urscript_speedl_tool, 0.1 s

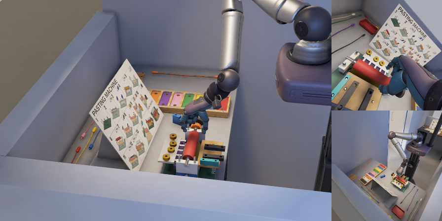R 77 1007 1424, 0 100 0, -98 0 19, 34, tips 15 13 125, 15 81 125, 6 44 74, -10 40 66, -21 39 59. Base. Camera 1156, -1 54 84, 100 3 0

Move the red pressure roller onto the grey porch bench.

speedl(in_tool([-0.004, 0.001, 0.116, 0.00, 0.00, 0.00]), a=5)
rq_move(189)
set_thumb([0.000, 0.083, -0.008])
set_index([-0.002, -0.080, -0.008])
set_middle([0.000, 0.000, -0.021])
set_ring([0.001, 0.000, -0.021])
set_little([0.000, 0.000, 0.000])
set_base([0.000, 0.000, 0.00])
